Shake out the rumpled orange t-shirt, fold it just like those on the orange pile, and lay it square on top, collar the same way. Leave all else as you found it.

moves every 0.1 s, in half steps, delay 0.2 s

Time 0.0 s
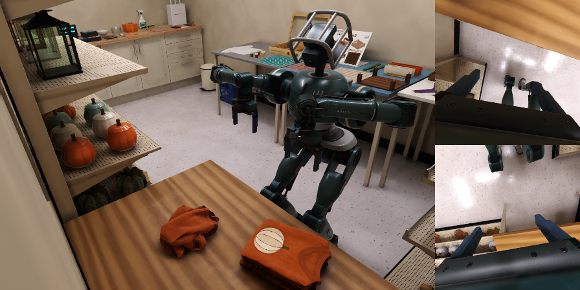C529 R521650554500600500563500423110e496608624 L565649474500600500435500576110e639604472

hold
R500496500 L500496500
R500484500e500484500 L500484500e500484500
R500470500e500468500 L500470500e500468500
R500458500e500460500 L500458500e500460500
R500450500e502456500 L500450500e500456502
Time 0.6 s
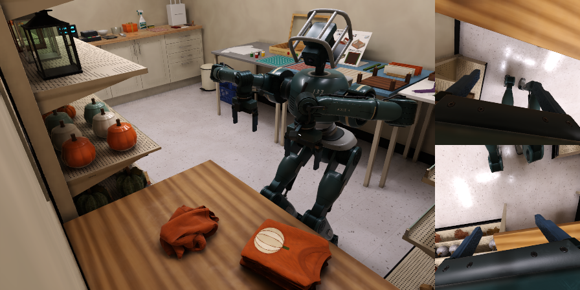C529 R521645554500600500563500423110e496604624 L565644474500600500435500576110e639600472

R500454500e502458500 L500454500e500458502
R500464500e500466500 L500464500e500466500
R500466500e500466500 L500466500e500466498
R500464500e500462500 L500464500e500464498
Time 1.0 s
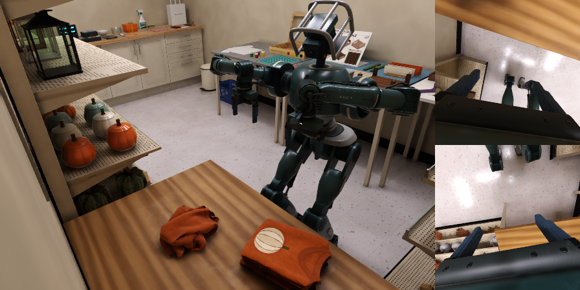C529 R521636554500600500563500423110e496595624 L565634474500600500435500576110e639592472

R500460500e500460500 L500460500e500460500
R500462500e500462500 L500462500e500460500
R500464500e500464500 L500464500e500462500
R500464500e500462500 L500462500e500462500
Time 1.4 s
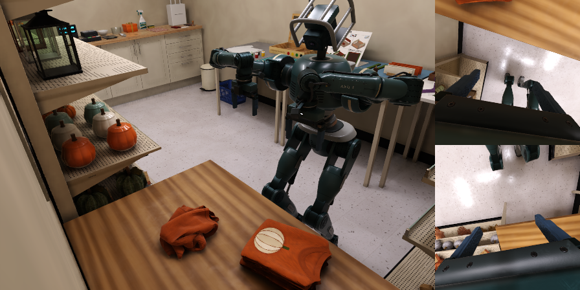C529 R521628554500600500563500423110e496586623 L565627474500600500435500576110e639583472

R500464500e500462500 L500464500e500462500
R500474500e498468502 L500474500e502466498
R500488500e498480502 L500488500e502480498
hold
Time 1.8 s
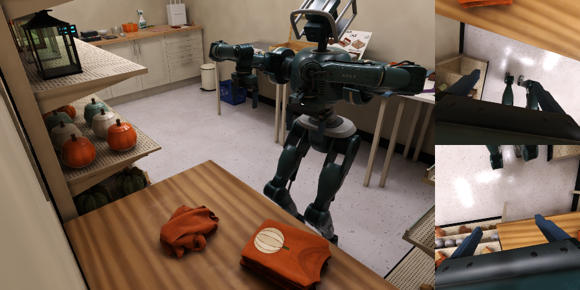C529 R521620554500600500563500423110e496578624 L565619474500600500435500576110e639575472

hold
hold
hold
R500498500
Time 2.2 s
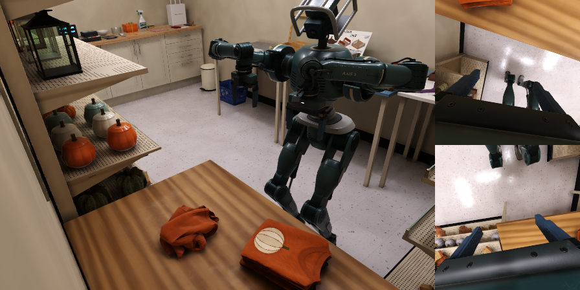C529 R521621554500600500563500423110e496578624 L565619474500600500435500576110e639574472

B505501500
B515504500
B527508500
B538511500
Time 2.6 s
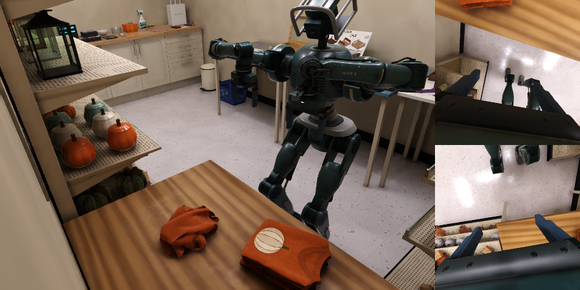C529 R519620552500600500563500423110e494578621 L563619472500600500435500576110e637574470

B547513499
B554515499
B558516500
B560517500
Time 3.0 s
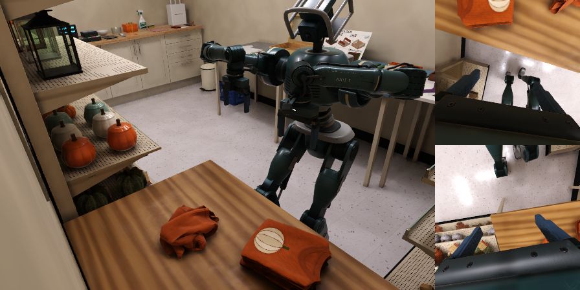C529 R505620532500600500563500423110e483578604 L549619452500600500435500576110e625574452

B558517500
B555516499
B550514499
B542511500
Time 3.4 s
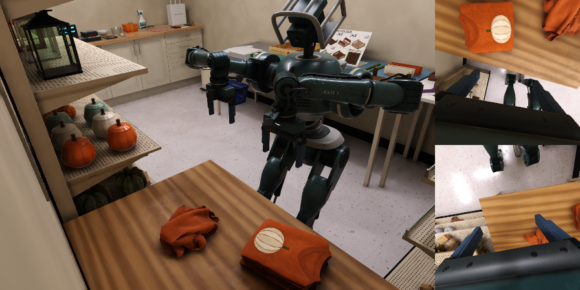C529 R492620512500600500563500423110e467578582 L536619432500600500435500576110e610574430

B532509500
B520506500
hold
hold
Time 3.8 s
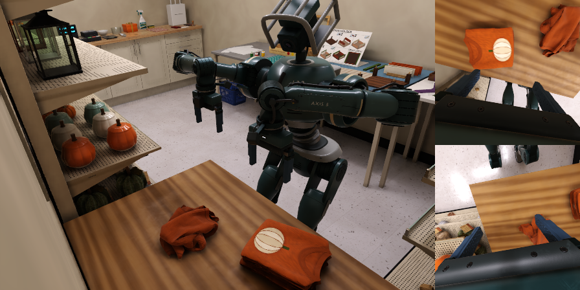C529 R483621499500600500563500422110e459578569 L527619419500600500435500576110e601574417

hold
hold
hold
hold
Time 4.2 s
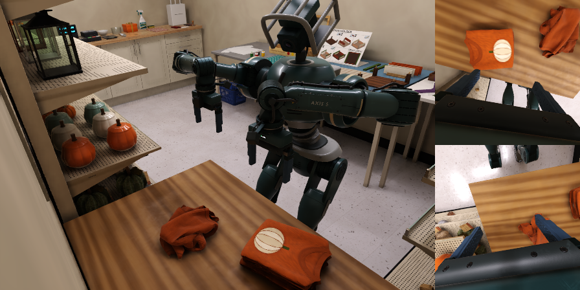C529 R483620500500600500563500423110e459578569 L527619420500600500435500576110e601574417

hold
L494508500500504500500
L488516497500510500500
L482526495500518500500
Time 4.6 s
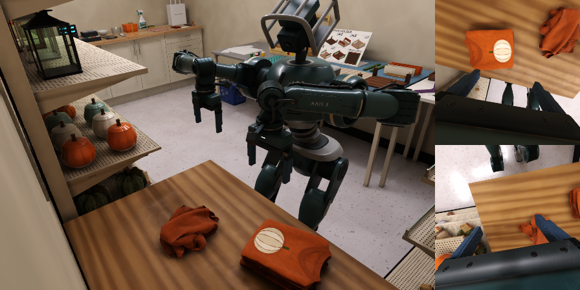C529 R483620500500600500563500423110e459578569 L526620419500600500436500577110e601574417

L478534494500522500500
L472540494500526500500
L471542492500528500500
L471542492500528500500
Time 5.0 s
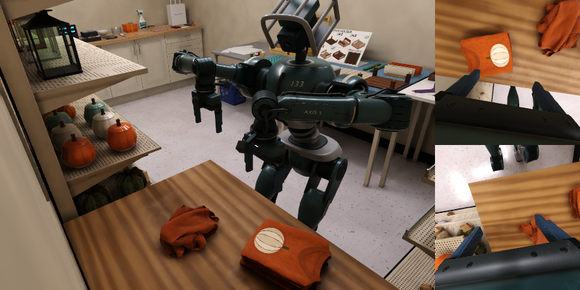C529 R483620499500600500563500423110e459578569 L522627418500600500450500586110e596578417

L470542494500528502500
L470542494500528502500
L471544492500528500500e472512504
L471544492498526500500e472516504
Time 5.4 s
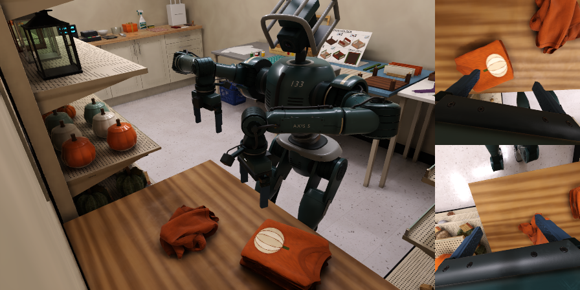C529 R483620499500600500563500423110e459578569 L514638416500600501472500596110e590582416

L470542494498526502500e470518504
L472538494500526500500
L474534494500524500500
L480528494500518502500
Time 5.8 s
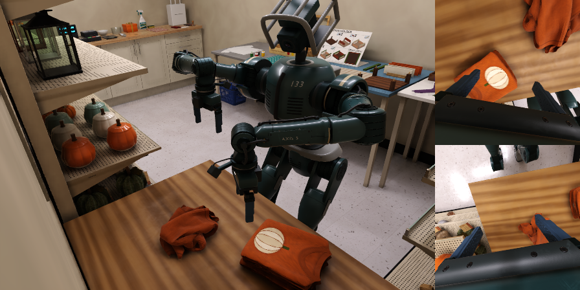C529 R483620499500600500563500423110e459578569 L509646415500600500490500599110e583586417

L486520495500512502500
L492510499500506500500
hold
hold
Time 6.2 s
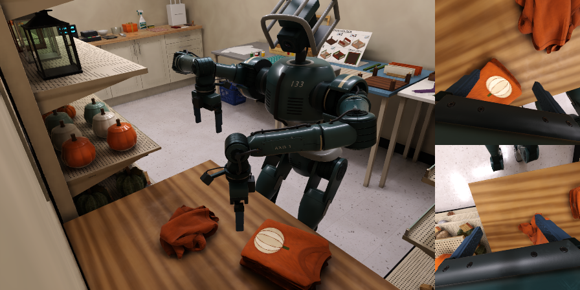C529 R483620499500600500563500423110e459578569 L505651414500600500500500600110e580588418

hold
hold
R497506494500506500500
R491514487500514500500
R486520481500522500500
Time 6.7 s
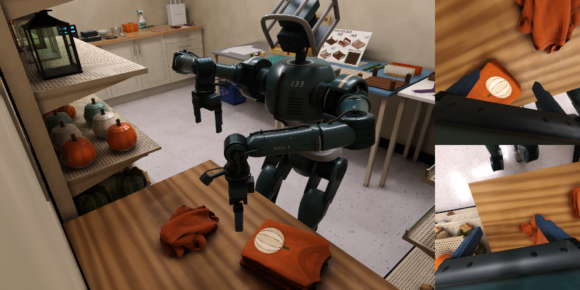C529 R483621499500600500562500421110e459578569 L505650414500600500500500600110e580588418

R482526474500528500495
R480532470500532500500
R477532468500534500494
R477532468500534500500
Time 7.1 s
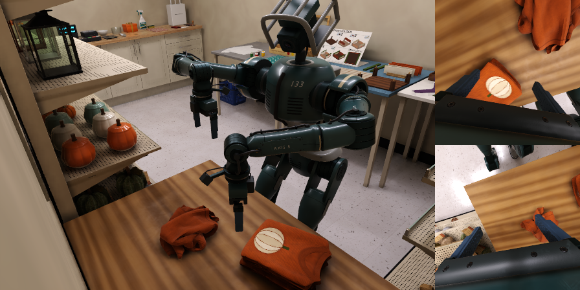C529 R479627494500600500544500410105e459580565 L505650414500600500500500600110e580588418

R478532470500534500500
R479534468498536500500
R477534468498536502496
R477532468500534500500
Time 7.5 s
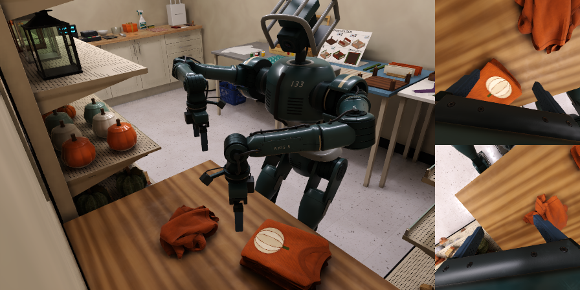C529 R474634487500600500518500402104e459583560 L505650414500600500500500600110e580588418

R477532468500536500500
R477534468500536500500
R479534468500534500496
R479534468500534500500
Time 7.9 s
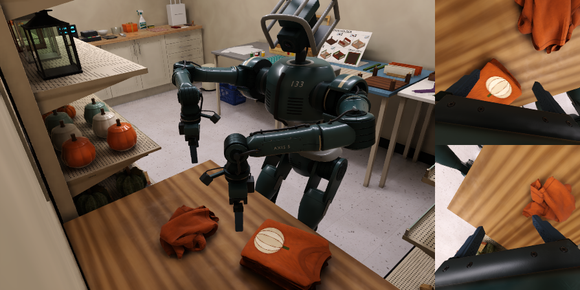C529 R469641479500600500491500400100e460586554 L505650414500600500500500600110e580588418

R477532468498536502500e508510471
R477532468498536502500e511508469
R479534468500536500496
R477534468500534500500
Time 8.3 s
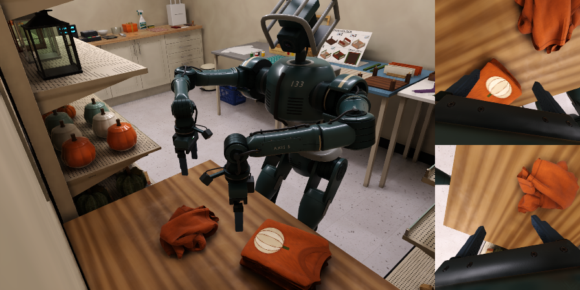C529 R464648473500600500467500406096e462589547 L505650414500600500500500600110e580588418

R477536468500534500500
R480542472500534500500
R484548475500532500500
R488558479498526502500
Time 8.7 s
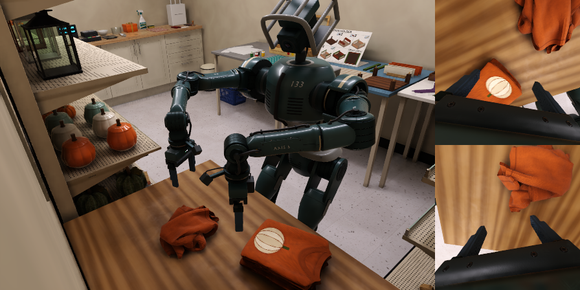C529 R459656466500600501443501418092e465594540 L505650414500600500500500600110e580589418

R491564483498520502500
R493566487500516500500
R495562490500514500500
R497550494500512500500
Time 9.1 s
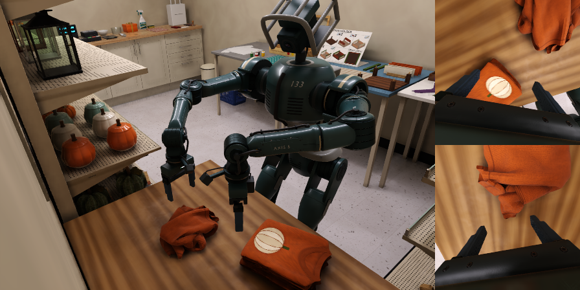C529 R457669462500600500429500430092e469602534 L505650414500600500500500600110e580589418

R496536496500508500500
R498518498
hold
hold
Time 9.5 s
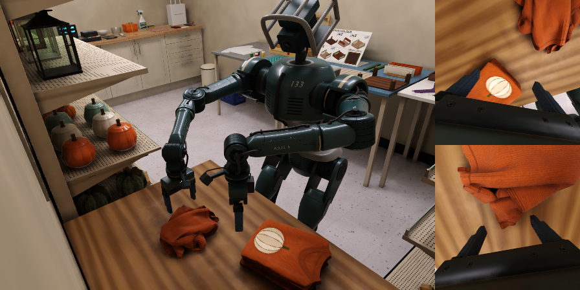C529 R456679461500600501423501436092e471607532 L505650414500600500500500600110e580589418

hold
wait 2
R500504500
R500508500
R500512500
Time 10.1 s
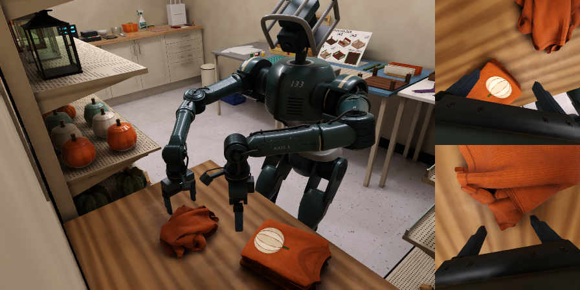C529 R456680461500600500424500436092e470607532 L505650414500600500500500600110e580589418

R500512500
R500512500
R500512500
R500512500
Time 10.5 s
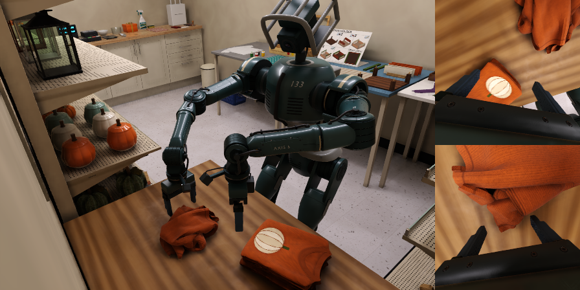C529 R456682461500600500424500436092e471609532 L505650414500600500500500600110e580589418

R500510500
R500510500
R500512500
R500512500
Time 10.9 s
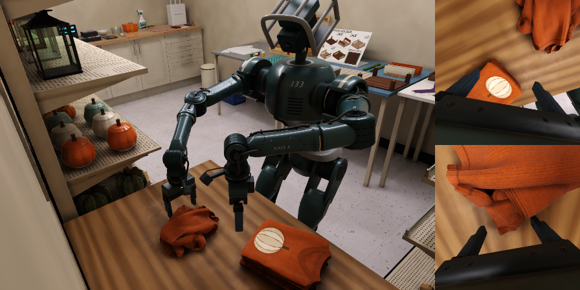C529 R456685461500600500424500435092e471610531 L505650414500600500500500600110e580589418

R500512500
R500512498
R500510498
R500510500
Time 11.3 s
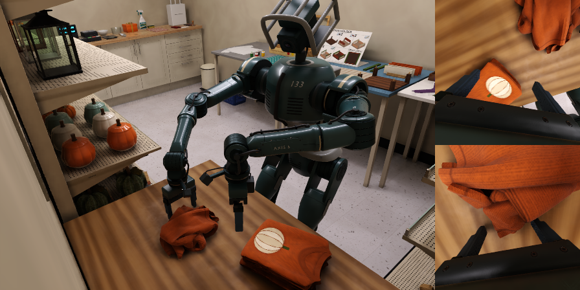C529 R456687461500600500424500436092e472612531 L505650414500600500500500600110e580589418

R500512500
R500500500
hold
hold
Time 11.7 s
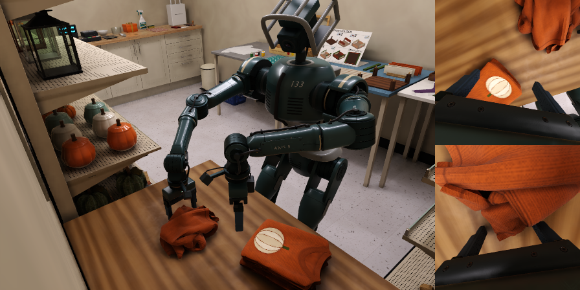C529 R456688461500600500424500436091e473612530 L506650414500600500500500600110e580589418

hold
R500500502
hold
hold
